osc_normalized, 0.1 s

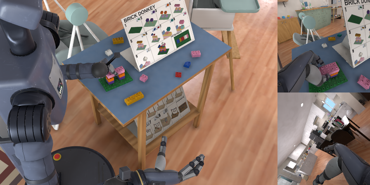R 495 -319 1154, 60 80 7, 80 -60 -5, 96, tips 15 -12 123, 21 106 124, 4 106 125, -13 107 122, -28 104 102. L 315 362 793, 47 20 -86, 39 -92 0, 15, tips 15 -25 124, 15 -65 125, 7 -45 63, -10 -42 56, -22 -42 51. Base. Camera 330 -738 1936, 6 63 -77, 99 -11 -1

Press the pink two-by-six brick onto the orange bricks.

[0.000, 0.000, 0.000, 0.000, 0.000, 0.000, -1.00, 0.000, 0.000, 0.000, 0.000, 0.000, 0.000, 0.000, 0.000, 0.000, 0.000, 0.000, 0.000, 0.000, 0.000, 0.000, -0.003, 0.005, -0.013, -0.002, -0.006, 0.007, 1.00, 0.000, 0.000, 0.000, 0.000, 0.000, 0.000, 0.000, 0.000, 0.000, 0.000, 0.000, 0.000, 0.000, 0.000, 0.000, 0.000, 0.000, 0.000]
